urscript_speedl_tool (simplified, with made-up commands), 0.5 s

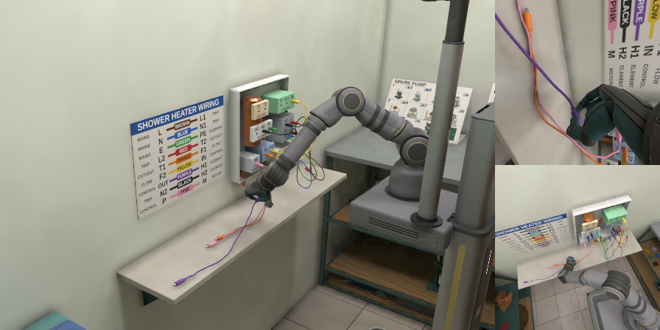R 42 745 1562, 26 81 53, -88 -3 47, 2, tips 14 29 90, 16 48 92, 5 37 53. Base. Camera 835, 0 37 93, 100 -1 0

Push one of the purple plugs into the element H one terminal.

speedl(in_tool([-0.163, 0.086, -0.063, -0.48, 0.00, -0.48]), a=5)
rq_move(255)
set_thumb([0.000, 0.005, -0.003])
set_index([0.000, -0.003, -0.001])
set_middle([0.000, 0.000, 0.000])
set_base([0.000, 0.000, 0.000])
